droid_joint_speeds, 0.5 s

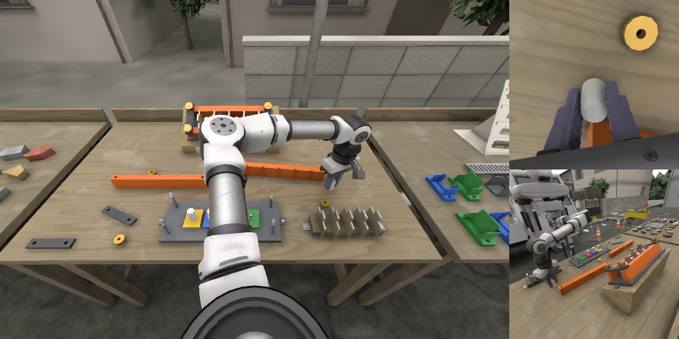R joints -17 100 98 94 81 81 79, 709 -269 43, 0 0 -100, -42 91 0, 23. Torso joints 599. Base. Head 0 45. Camera 251 0 573, 71 0 -71, 0 -100 0

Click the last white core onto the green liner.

[-0.60, 0.17, -0.22, 0.59, -0.14, 0.06, 0.00, 1.00, 0.000, 0.000, 0.000, 0.000, 0.00, 0.00]
